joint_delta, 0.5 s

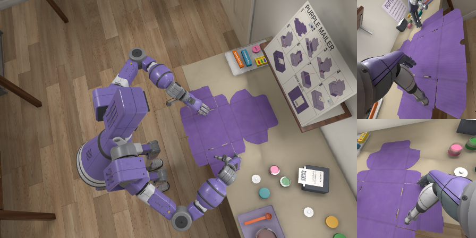R joints 81 54 -45 94 83 -71 54, 547 -194 61, -30 64 -71, 89 -9 -46, 96, tips 15 -12 123, 21 106 124, 4 106 126, -13 107 122. L joints 100 58 -78 126 52 -57 19, 486 122 52, 17 12 -98, -63 77 -2, 96, tips 15 12 123, 21 -105 124, 4 -106 125, -13 -107 122. Torso joints 334. Base. Camera 435 -516 1599, -4 37 -93, 95 -28 -15

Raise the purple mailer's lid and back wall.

R448472589375698536635500t500500500i500500500m500500500r500500500 L506468433579477576288500t500500500i500500500m500501500 B500500500
